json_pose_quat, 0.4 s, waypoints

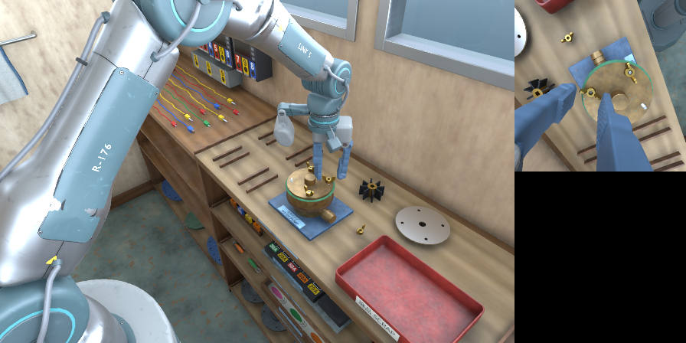R 633 99 128, -1 0 -100, -70 71 0, 36. Base. Camera 163 -356 676, 41 65 -64, 80 -59 -8
{"arm": {"position": [0.633, 0.099, 0.128], "rotation": [0.003, 0.381, -0.925, 0.000], "gripper": 0.036}, "base": [0.000, 0.000, 0.000]}

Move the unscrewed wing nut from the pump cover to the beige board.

{"arm": {"position": [0.631, 0.095, 0.123], "rotation": [0.002, 0.376, -0.927, -0.003]}, "base": [0.001, 0.001, 0.000]}
